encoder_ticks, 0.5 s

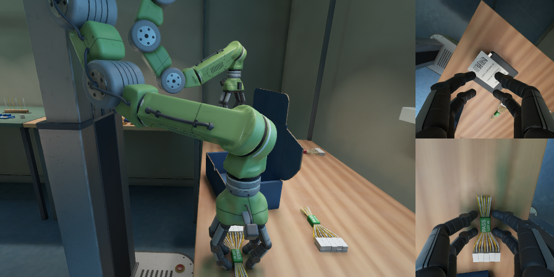R joints 27 -36 50 71 148 102 -63, 327 -323 15, 1 0 -100, -100 -7 -1, 25, tips 18 -20 146, 18 21 146, -18 22 146, -18 -21 146. L joints 26 -22 42 98 75 -165 -97, 364 335 181, 0 0 -100, 83 56 0, 33, tips 18 25 147, 18 -24 146, -18 -24 146, -18 24 146. Torso joints 815. Base. Camera 265 -672 367, -1 95 -30, 100 2 2
2355,1633,2616,2859,3738,3203,1335,25,18,-20,146,18,21,146,-18,22,146,-18,-21,146,2342,1797,2528,3164,2904,171,948,33,18,25,147,18,-24,146,-18,-24,146,-18,24,146,815,0,0,2048

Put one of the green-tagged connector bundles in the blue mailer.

2352,1631,2617,2861,3737,3204,1337,0,18,0,141,18,-5,138,-18,-4,138,-18,4,138,2337,1801,2526,3163,2901,173,950,35,18,25,147,18,-26,146,-18,-26,146,-18,26,146,814,0,0,2048
